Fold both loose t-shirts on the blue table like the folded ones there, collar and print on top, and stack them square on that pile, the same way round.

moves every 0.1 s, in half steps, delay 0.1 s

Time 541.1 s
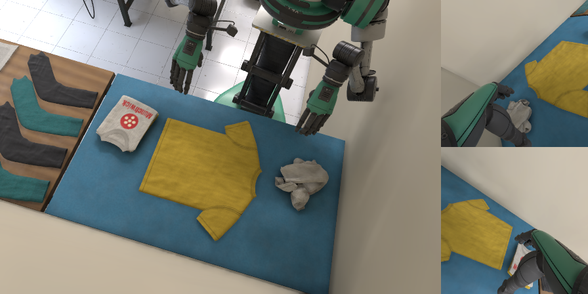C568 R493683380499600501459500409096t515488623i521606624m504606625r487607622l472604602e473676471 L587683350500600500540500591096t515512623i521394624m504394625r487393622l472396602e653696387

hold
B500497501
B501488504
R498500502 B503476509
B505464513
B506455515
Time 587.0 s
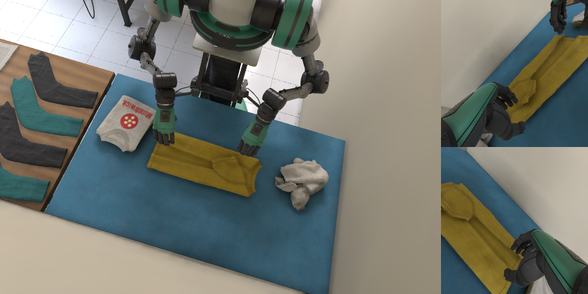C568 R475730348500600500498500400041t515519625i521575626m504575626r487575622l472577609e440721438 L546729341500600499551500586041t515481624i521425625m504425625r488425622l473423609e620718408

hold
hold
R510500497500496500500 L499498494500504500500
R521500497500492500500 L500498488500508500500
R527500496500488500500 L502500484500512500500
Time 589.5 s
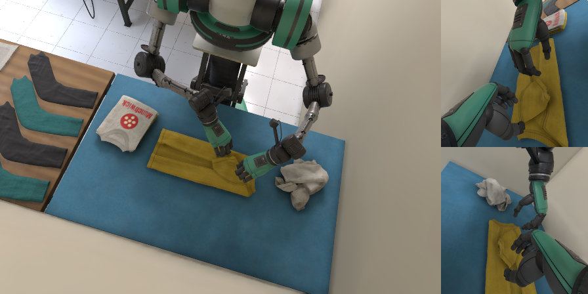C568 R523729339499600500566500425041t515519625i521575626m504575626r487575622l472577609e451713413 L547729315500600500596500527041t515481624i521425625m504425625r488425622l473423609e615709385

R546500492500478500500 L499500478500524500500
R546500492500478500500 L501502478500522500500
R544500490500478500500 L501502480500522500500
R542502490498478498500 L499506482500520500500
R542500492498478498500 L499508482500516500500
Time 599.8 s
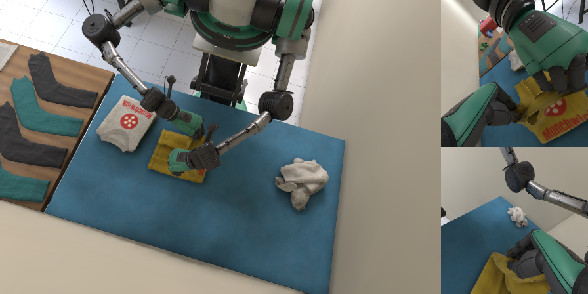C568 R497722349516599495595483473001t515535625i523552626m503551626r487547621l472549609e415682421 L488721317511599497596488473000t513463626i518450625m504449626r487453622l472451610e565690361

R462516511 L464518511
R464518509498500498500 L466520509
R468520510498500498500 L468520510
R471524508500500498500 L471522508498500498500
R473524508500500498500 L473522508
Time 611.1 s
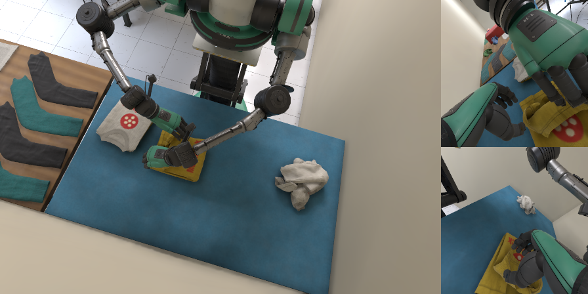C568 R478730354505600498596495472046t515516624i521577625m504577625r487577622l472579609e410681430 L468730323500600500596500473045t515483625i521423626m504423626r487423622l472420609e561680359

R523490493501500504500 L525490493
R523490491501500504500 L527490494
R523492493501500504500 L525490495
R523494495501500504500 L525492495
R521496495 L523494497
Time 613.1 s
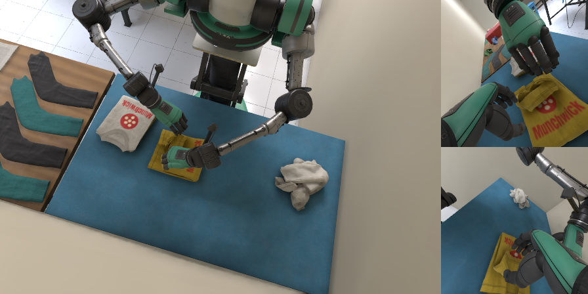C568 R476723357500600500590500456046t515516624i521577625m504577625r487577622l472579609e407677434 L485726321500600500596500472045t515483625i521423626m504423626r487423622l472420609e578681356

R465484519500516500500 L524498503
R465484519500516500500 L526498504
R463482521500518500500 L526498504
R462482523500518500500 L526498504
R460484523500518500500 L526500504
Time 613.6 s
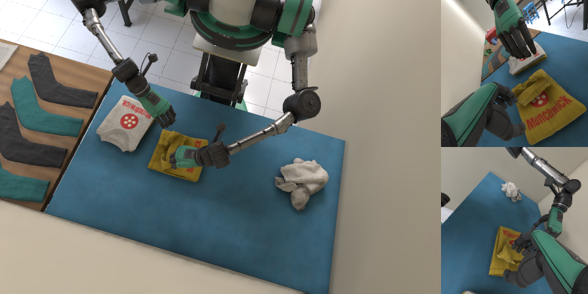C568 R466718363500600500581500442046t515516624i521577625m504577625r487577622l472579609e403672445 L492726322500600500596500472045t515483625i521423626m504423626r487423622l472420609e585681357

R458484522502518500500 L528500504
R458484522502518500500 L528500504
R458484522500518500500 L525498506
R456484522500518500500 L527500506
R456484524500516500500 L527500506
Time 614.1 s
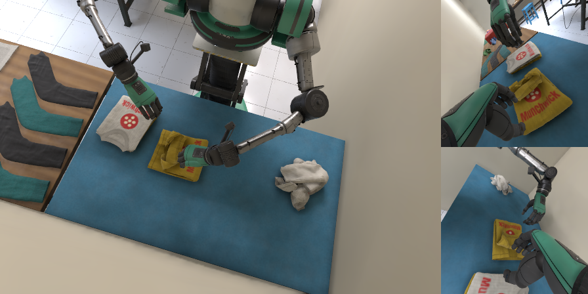C568 R454713369500600500569500428046t515516624i521577625m504577625r487577622l472579609e401665462 L500726323500600500596500473045t515483625i521423626m504423626r487423622l472420609e593682358

R456484524500516500500 L525502506
R456486524502516500500 L525502506
R458486522502516500500 L525504506
R458486522500516500500 L525508506
R458486522500516500500 L523510505
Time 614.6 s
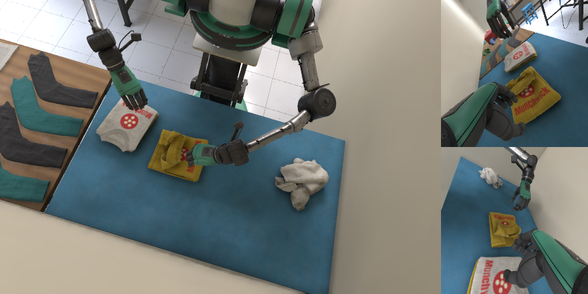C568 R442709376500600500557500418046t515516624i521577625m504577625r487577622l472579609e403658475 L507727325500600500596500473045t515483625i521423626m504423626r487423622l472420609e600683360

R458486522500516500500e511488540 L523508505
R459488520500514500500e513490538 L523508505
R461488521500514500500 L521510507e522498505
R463490521502514500500 L520512505
R465488517502512502500 L520510505
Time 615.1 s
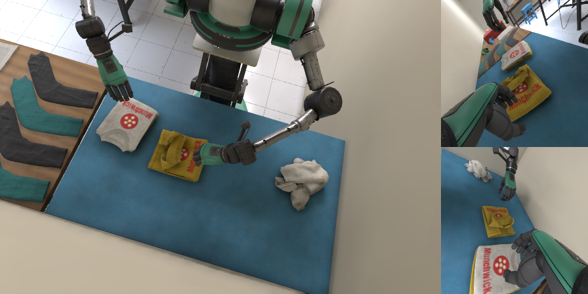C568 R432706381500600500546500411046t515516624i521577625m504577625r487577622l472579609e406654483 L512729326500600500596500473045t515483625i521423626m504423626r487423622l472420609e605683361

R465492517500512500500 L519510507
R467492518500512500500 L518508504
R471492516500510500500 L514508504
R474492514500510500500 L514508504
R476494513500508500500 L512508504
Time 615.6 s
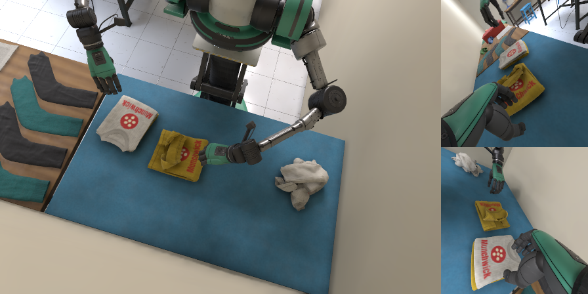C568 R423704386500600500537500407046t515516624i521577625m504577625r487577622l472579609e409651491 L517732327499600500596501473045t515483625i521423626m504423626r487423622l472420609e609683363

R481494509500506500500 L510506503
R487496504500504500500 L506504503
hold
hold
hold
Lt504498500i500496500
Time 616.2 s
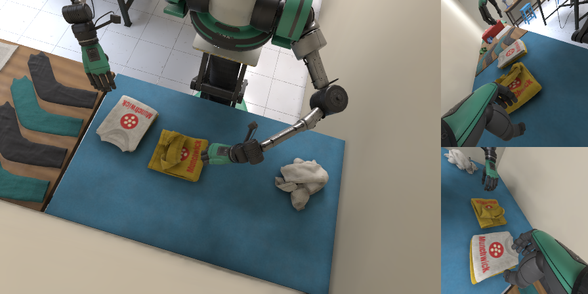C568 R420703388500600500533500406046t515516624i521577625m504577625r487577622l472579609e411650493 L518733328500600500596501473045t515483625i521423626m504423626r487423622l472420609e611684364

R502500502 Lt529483498i501478498m500488502r500495501
Lt549461485i503459490m500464501r499483501l497491498
Lt547442468i505446477m500442489r497452491l492475492
Lt519435456i504460477m501446481r496448483l491469486
Lt488446461i502479485m501462477r497461481l492472483
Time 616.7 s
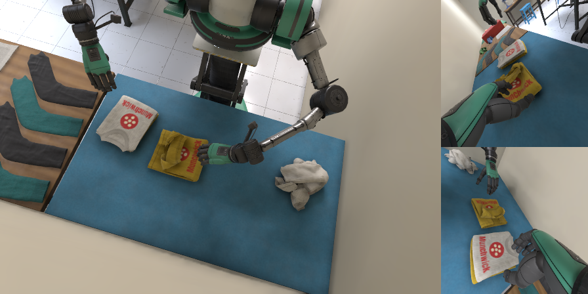C568 R420703388500600500533500406046t515516624i521577625m504577625r487577622l472579609e411650493 L518733328500600500596500473045t573426595i525367607m504366618r485378615l465397602e611684364

Lt483470479i501491491
Lt489489493i501494495m500492491r499490491l498492493
Lt496498499i501496496l499494493
L502502500r499495495
L502506500500500502500t499500500r500497497
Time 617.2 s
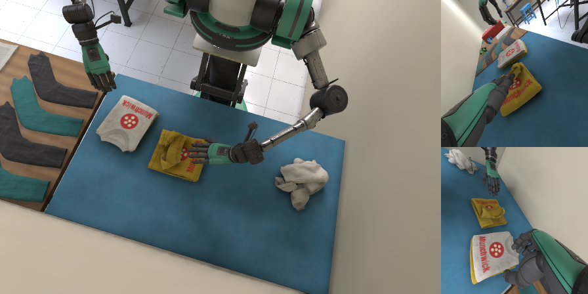C568 R420703388500600500533500406046t515516624i521577625m504577625r487577622l472579609e411650494 L518733328500600500596500472028t555396574i527358599m504347602r483357599l461378586e611684364

L502510502501500504500i500501500
L502514502501500504500i500501500
L502516502501500506500i500501500
L502516502501500506500i500496495
L502518502503500506500
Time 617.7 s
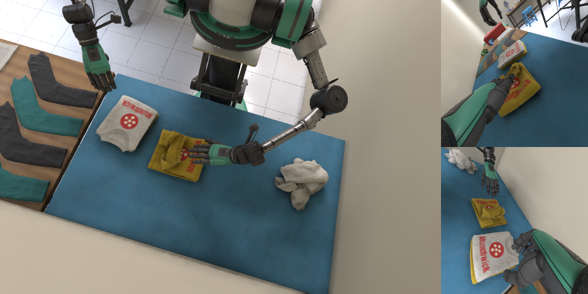C568 R420703388500600500533500406046t515516624i521577625m504577625r487577622l472579609e411650493 L518737328495600501596505472027t555396574i526362603m504347602r483355597l460377585e612686366

L502520502503500508500
L502522500501498508500
L504524501501500508500
L502524502503500508500
L502526502503500508500
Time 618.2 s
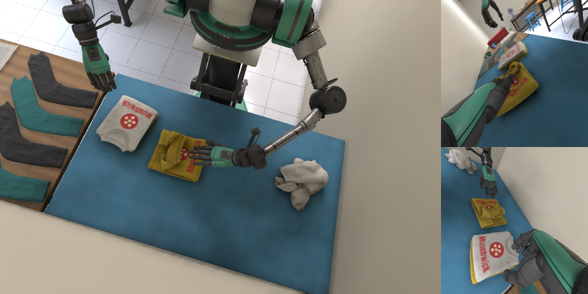C568 R420703388500600500533500406046t515516624i521577625m504577625r487577622l472579609e411650494 L519743329488599503595512473028t555396574i526360601m504347602r483355597l460377585e613689368

L502526502503500508500
L502526502503500510500
L500526502503500510500
L500528500501500508500
L500528500501500508500e497510506
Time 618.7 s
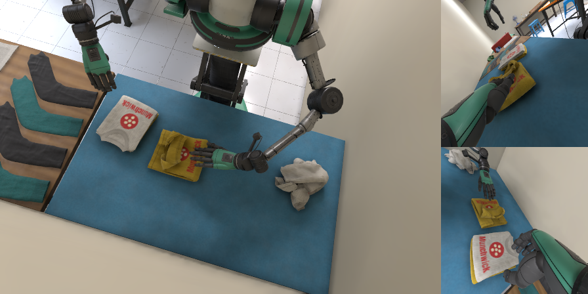C568 R420703388500600500533500406046t515516624i521577625m504577625r487577622l472579609e411650493 L519750330479598506594522473028t555396574i526360601m504347602r483355597l460377585e613694370

L498528502503500506500
L489528505501500504500
L479528507
L473520506
L471510508
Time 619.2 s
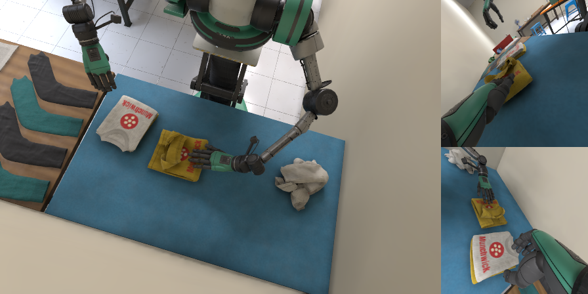C568 R420703388500600500533500406046t515516624i521577625m504577625r487577622l472579609e411650493 L515757330475597507593526473028t555396574i526360601m504347602r483355597l460377585e610697371

L471502508
L473500508
L473500508
L473500508
L475500507
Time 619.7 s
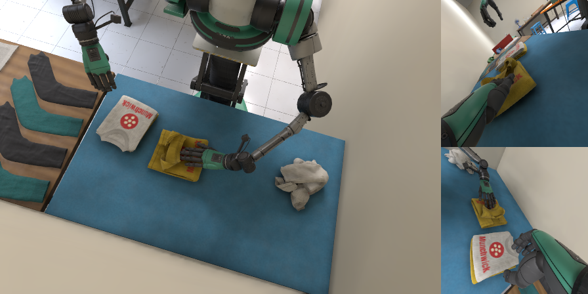C568 R420703388500600500533500406046t515516624i521577625m504577625r487577622l472579609e411650494 L507758333475597507593525473028t555396574i526360601m504347602r483355597l460377585e605699370

L479498507
L485498504
hold
L498500500
hold
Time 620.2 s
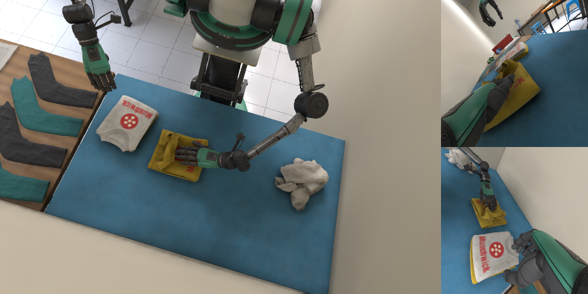C568 R420703388500600500533500406046t515516624i521577625m504577625r487577622l472579609e411650494 L503758334475597507593525473028t555396574i526360601m504347602r483355597l460377585e603700369

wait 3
L495498503
L491498505
L489498505
L489500505
L487500504
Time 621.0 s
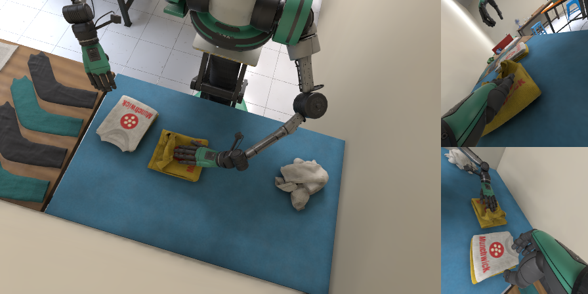C568 R420703388500600500533500406046t515516624i521577625m504577625r487577622l472579609e411650494 L501758335475597507593526473028t555396574i526360601m504347602r483355597l460377585e601700369

L485498504
L483496504
L483498506e491496495
L481498507e491496495
L481498507e488500496
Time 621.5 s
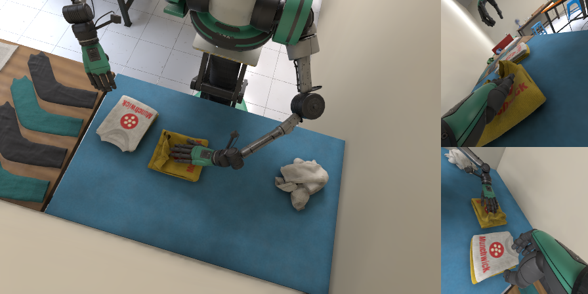C568 R420703388500600500533500406046t515516624i521577625m504577625r487577622l472579609e411650494 L497758336475597507593525473028t555396574i526360601m504347602r483355597l460377585e599700368

L481498505e488502496
L479498505e486500496
L479498505
L479498505
L479500507
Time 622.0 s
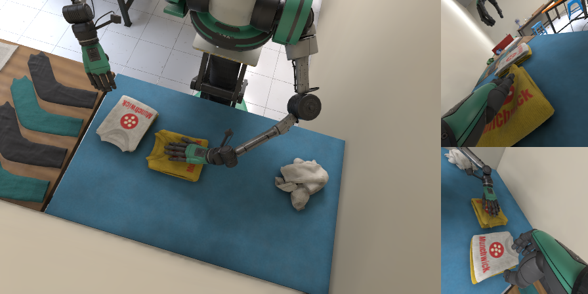C568 R420703388500600500533500406046t515516624i521577625m504577625r487577622l472579609e411650493 L492757337475597507593526473028t555396574i526359601m504347602r483355597l460377585e596700367

L479498507
L479498505
L479500507i500501500
L481500507i501497496
L481500505
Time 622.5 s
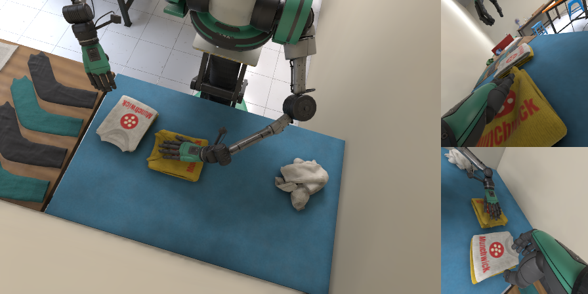C568 R420703388500600500533500406046t515516624i521577625m504577625r487577622l472579609e411650494 L486757339475597507593525473027t555396574i526361603m504347602r483355597l460377585e591701367

L481502505
L481502503
L483502504i500497496
L485502506i500501500
L487502504i500497496
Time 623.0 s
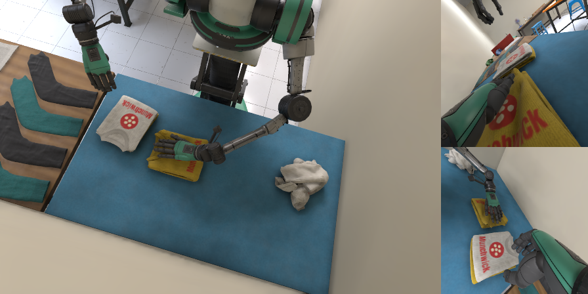C568 R420703388500600500533500406046t515516624i521577625m504577625r487577622l472579609e411650494 L481758341475597507593526473028t555396574i527359601m504347602r483355597l460377585e587701367

L487502504
L488502502
L490502503
Li500501500
Li500497496
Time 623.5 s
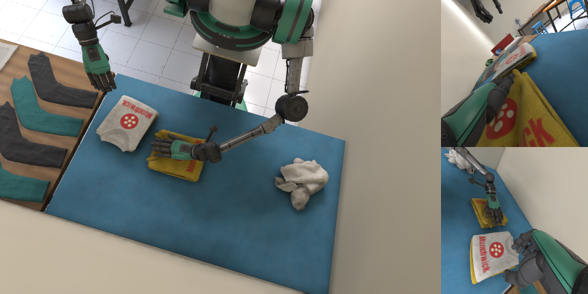C568 R420703388500600500533500406046t515516624i521577625m504577625r487577622l472579609e411650494 L478759342475597507593525473028t555396574i526360601m504347602r483355597l460377585e584702367

hold
hold
L502488500
L502478500
L504468499i500501500
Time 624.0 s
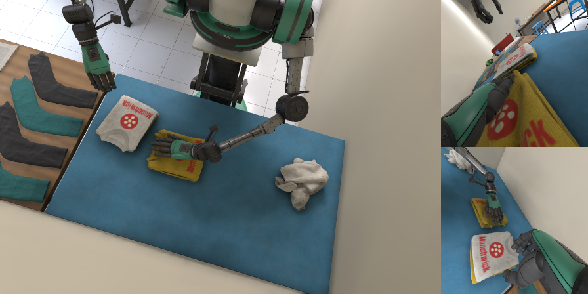C568 R420703388500600500533500406046t515516624i521577625m504577625r487577622l472579609e411650494 L478756342475597507593526473028t555396574i526359600m504347602r483355597l460377585e585701366

L506464497502500500500i501497496e514482490
L506462497e514480488
L508462497
L511464495i500497496
L513462494500500502500i500501500
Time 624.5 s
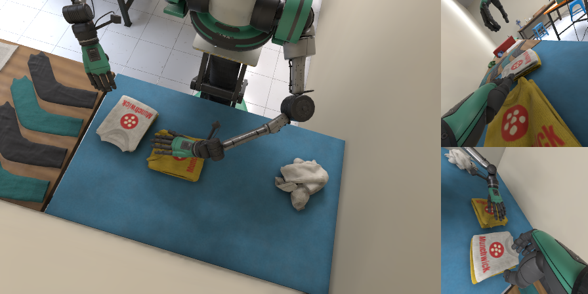C568 R420703388500600500533500406046t515516624i521577625m504577625r487577622l472579609e411650493 L480748341475597507593526474028t555396574i527359600m504347602r483355597l460377585e588698364

L517464492i500497496
L521466493502500502500
L523466491501500504500
L526466489501500504500
L532468488i500501500
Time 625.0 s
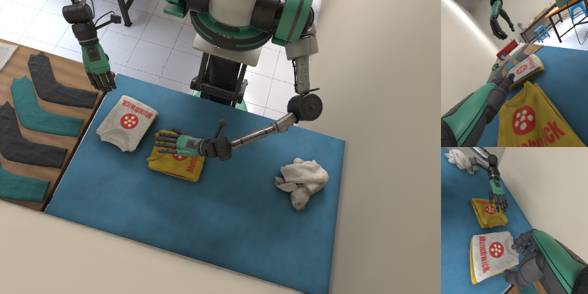C568 R420703388500600500533500406046t515516624i521577625m504577625r487577622l472579609e411650494 L485738338473596507592528474028t555396574i526359600m504347602r483355597l461377585e594695363

L534468487502500502500i500498497
L536470485501500504500i500497496
L538474485
L540478485502500502500e528486504
L540480485502500502500e528486504
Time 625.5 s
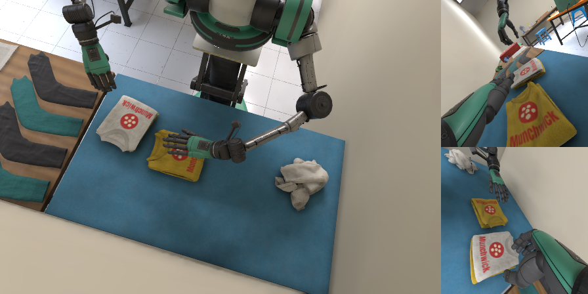C568 R420703388500600500533500406046t515516624i521577625m504577625r487577622l472579609e411650494 L495730335470595508591531474028t555396574i526360601m504347602r483355597l461377585e601692364

L541484483500500502500e527490506
R500500500 L541488483500500502500
L538488485502500502500
L536492487
L530494488502500502500
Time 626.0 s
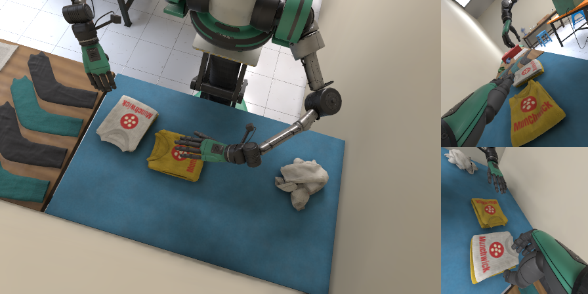C568 R420703388500600500533500406046t515516624i521577625m504577625r487577622l472579609e411650493 L505727330468594509591533474028t555396574i526360601m504347602r483355597l461377585e609690366

L526496489
L515496494
L506498497
hold
hold
hold
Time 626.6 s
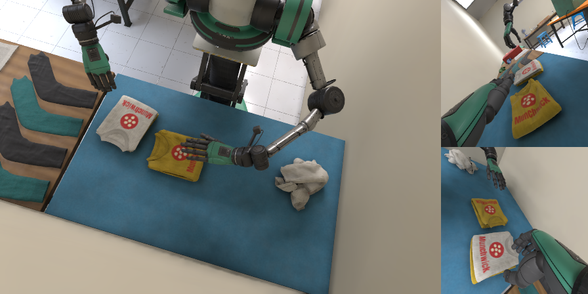C568 R420703388500600500533500406046t515516624i521577625m504577625r487577622l472579609e411650493 L510726328467594510590534475028t555396574i526360601m504347602r483355597l461377585e611690367

Lt511508505i500502502m500502503r500501501
Lt523533521i498513512m500513512r501506506l500501502
Lt514562539i496525519m500525518r502513512l503506508
Lt479585545i496526517m499535517r504525519l507512513
Lt441585529i497521511m499530512r503523515l509514513
Lt446555512m500520506r503523511l507509508
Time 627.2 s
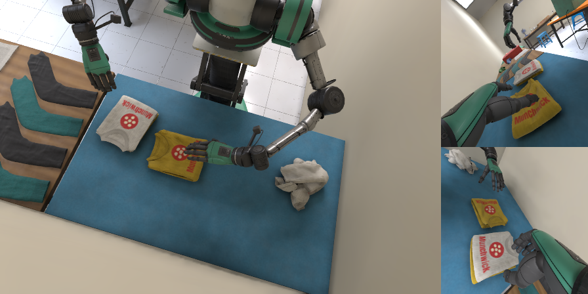C568 R420703388500600500533500406046t515516624i521577625m504577625r487577622l472579609e411650493 L510726328467594510590534475082t549484625i522389622m504383623r486379616l467388597e611690367

Lt468529498m500510502r501514505l504506504
Lt489511497r501508503l502504503
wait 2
Lt499500500
hold
L502500498 B500499500
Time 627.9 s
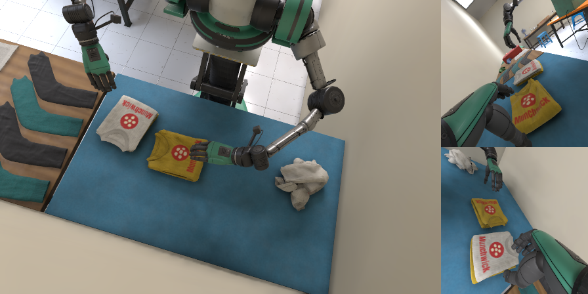C568 R420703388500600500533500406046t515516624i521577625m504577625r487577622l472579609e411650493 L510726328467594510590534475096t516513623i521394624m504393625r488393622l471396602e611690367

L505500497 B499498500
L507500495 B498496500
L507498495 B498495500
L509498495 B498494500
L511500491 B498493500
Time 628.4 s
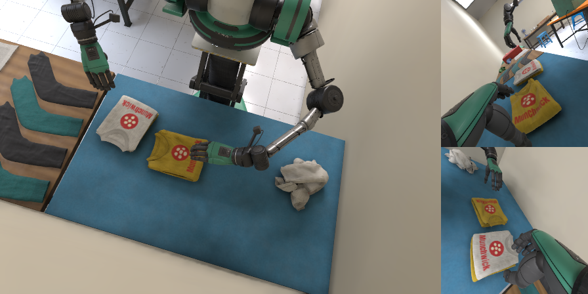C568 R418703389500600500533500406046t515516624i521577625m504577625r487577622l472579609e410650494 L510726328467594510590534474096t515512623i521394624m504393625r488393622l472395602e610690368

L516500488 B497492500
L516500488 B496491499
L518498488 B496490499
L518498486 B496489500
L520500485 B495488500
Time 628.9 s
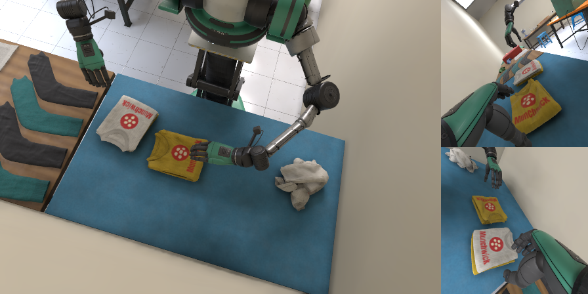C568 R414703392500600500533500405046t515516624i521577625m504577625r487577622l472579609e406650498 L510726328467594510590534474096t515512623i521394624m504393625r488393622l472395602e607689371

L523500483 B495487500
L525498483 B495487500
L525498481e506490499 B494486500
L525500481 B494485499
L527500482 B494485499
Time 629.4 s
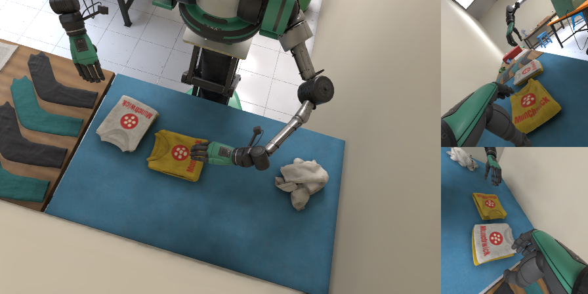C568 R408703397500600500533500405046t515516624i521577625m504577625r487577622l472579609e400650502 L510726328467594510590534475096t515512623i521394624m504393625r488393622l472395602e603688376

L525498481 B494485499
L527500480 B494485500
L527498480 B494484500
L527498480 B494484500
L527500480 B493484499
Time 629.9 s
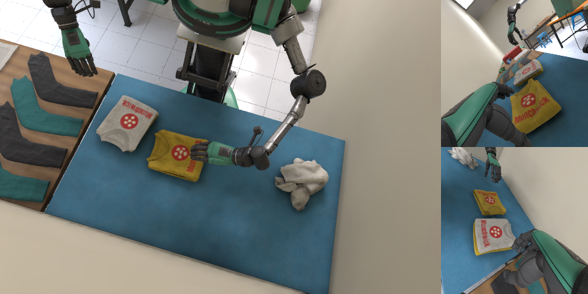C568 R400703403500600500532500405046t515516624i521577625m504577625r487577622l472579609e392650509 L510726328467594510590535474096t515512623i521394624m504393625r488393622l472395602e594687382

L527500480 B493484499
L529500482 B494484500
L527498480 B495485500
L525500479 B494486500
L525500479 B494486499
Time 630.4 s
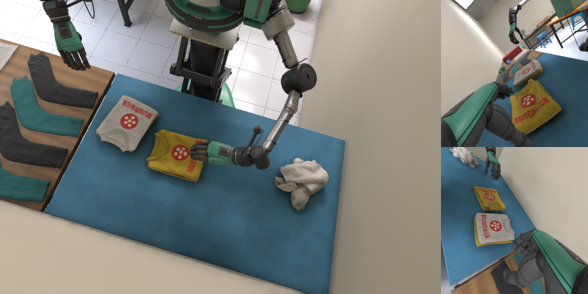C568 R394703409500600500532500405046t515516624i521577625m504577625r487577622l472579609e386650514 L510726328467594510590534474096t515512623i521394624m504393625r488393622l472395602e588686386

L527500484498498500500 B495486500
L522498485 B495487500
L520500485500500500500 B495488500
L520500485 B495488499
L520500487 B496489500
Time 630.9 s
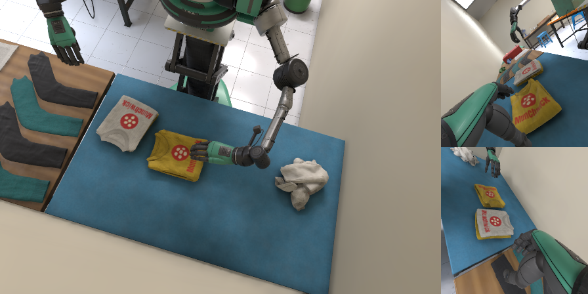C568 R387703414500600500532500405046t515516624i521577625m504577625r487577622l472579609e379650520 L510726328467594510590535474096t515512623i521394624m504393625r488393622l472395602e579685390

L516500488 B496490500
L514498488e497488494 B497492500
L514500490e497490495 B497493499
L513500492 B497494500
L511500493 B498494500
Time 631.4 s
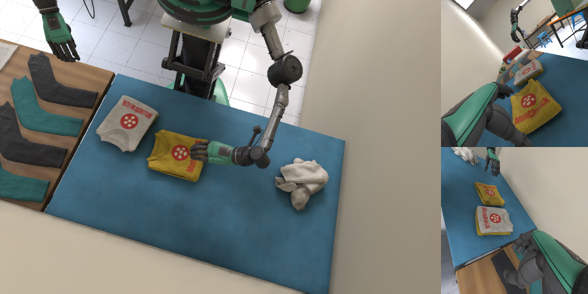C568 R383703417500600500532500405046t515516624i521577625m504577625r487577622l472579609e375650523 L510726329467594510590535474096t515512623i521394624m504393625r488393622l472395602e574684392

L507498495 B499496500
L505500497 B499497500
L503500496
hold
hold
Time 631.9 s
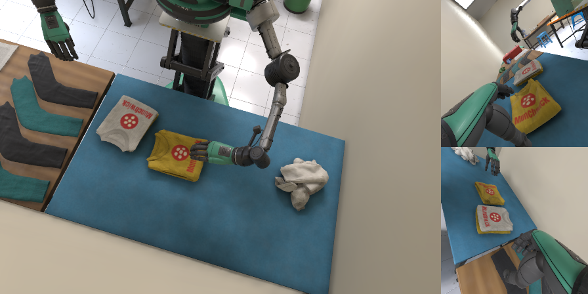C568 R382703418500600500532500405046t515516624i521577625m504577625r487577622l472579609e374650523 L510726328467594509590534474096t515512623i521394624m504393625r488393622l472395602e572683392

hold
hold
L498502502t500498500i500505501m500502500r500502500l500501501
L496506501t500493501i500512501m500508500r500508500l501505503
L494510501t500488501i500516501m500512500r500512500l501508504
L494510503t500485501i500513500m500512500r500511500l501508504
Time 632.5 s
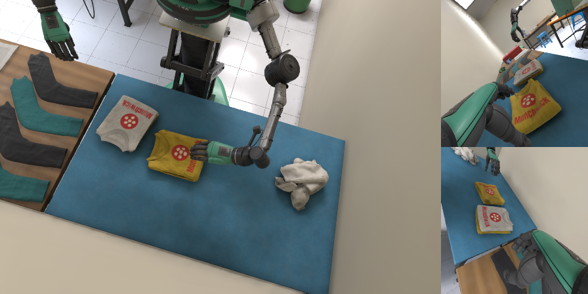C568 R382703418500600500532500405046t515516624i521577625m504577625r487577622l472579609e374650523 L509726329467594509590534474096t515509624i521400625m504396625r488396622l472397603e572684392

L494512503t499486500i500512500m500512500r500511500l500508504
L494512503t499488500i500506500m500512500r500511500l500508503
L492514503t500494500i500505500m500505500r500510500l500510502
L492514503t500496500m500505500r500504500
L492516503t500497500i500502500m500501500r500503500l500504500
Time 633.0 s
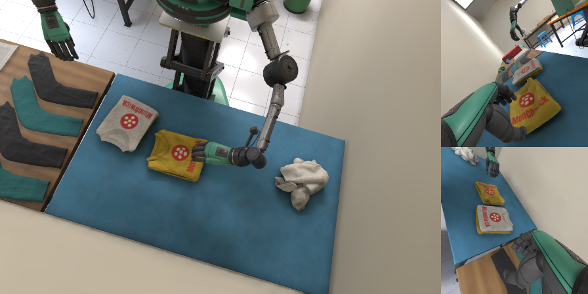C568 R382703418500600500532500405046t515516624i521577625m504577625r487577622l472579609e374650523 L507730329467594510590534474059t515490624i521417625m504415625r488415622l473412609e571685393

L494518503t500490500i500505500m500502500
L494518503t500499500i500501500
L494518503t500502500i500499500m500502500
L492518503
L492520501
